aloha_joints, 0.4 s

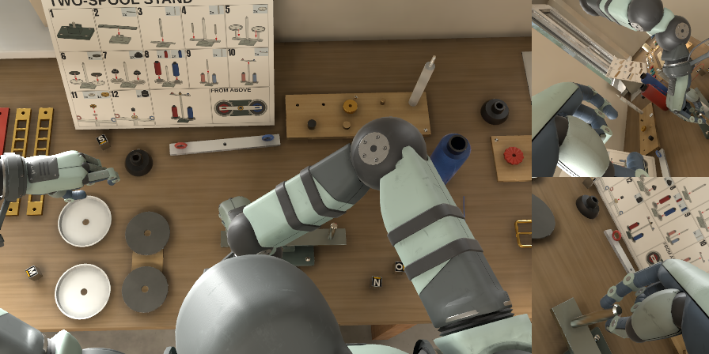R joints 91 -13 55 104 59 44 7, 373 89 871, 0 0 -100, 94 34 0, 0, tips 4 33 104, 22 45 105, 6 38 58, -9 35 52. L joints 147 43 -30 111 -54 -45 -93, 383 278 1073, 9 -41 -91, -19 89 -42, 28, tips 13 -11 90, 13 -67 91, 5 -36 62, -8 -34 55. Torso joints 826. Base. Camera 77 30 1935, 35 0 -94, -3 -100 -1
[2.572, 0.758, -0.526, 1.937, -0.935, -0.779, -1.621, 0.34, 0.013, -0.011, 0.090, 0.013, -0.067, 0.091, 0.005, -0.036, 0.062, -0.008, -0.034, 0.055, 1.592, -0.231, 0.963, 1.812, 1.034, 0.766, 0.117, 0.00, 0.004, 0.033, 0.104, 0.022, 0.045, 0.105, 0.006, 0.038, 0.058, -0.009, 0.035, 0.052, 0.826, 0.000, 0.000, 0.000]

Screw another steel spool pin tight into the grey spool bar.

[2.572, 0.757, -0.525, 1.936, -0.935, -0.778, -1.620, 0.34, 0.013, -0.011, 0.090, 0.013, -0.068, 0.091, 0.005, -0.037, 0.062, -0.008, -0.034, 0.054, 1.592, -0.231, 0.962, 1.812, 1.034, 0.766, 0.116, 0.00, 0.014, 0.040, 0.103, 0.017, 0.037, 0.102, 0.006, 0.038, 0.057, -0.009, 0.035, 0.052, 0.826, 0.000, 0.000, 0.000]
